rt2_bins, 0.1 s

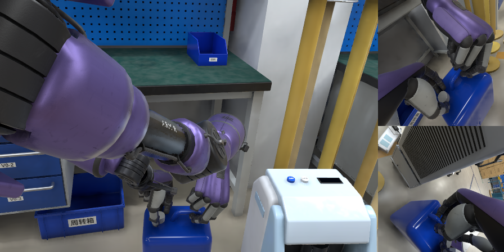R 765 -231 406, -11 48 -87, -73 -63 -26, 13, tips 26 61 216, 41 102 219, 11 99 218, -17 75 98, -39 73 89. L 689 -114 390, -1 -3 -100, -97 -25 2, 48, tips 27 -45 217, 42 -119 220, 11 -119 219, -17 -70 115, -38 -68 104. Camera -82 -648 1249, 78 43 -46, 51 -86 6

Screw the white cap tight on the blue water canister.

0 128 128 128 128 128 128 255 128 128 128 128 128 128 128 128 128 128 128 128 128 128 128 127 128 129 128 129 133 209 128 122 128 128 133 128 128 134 128 128 128 128 128 128 128
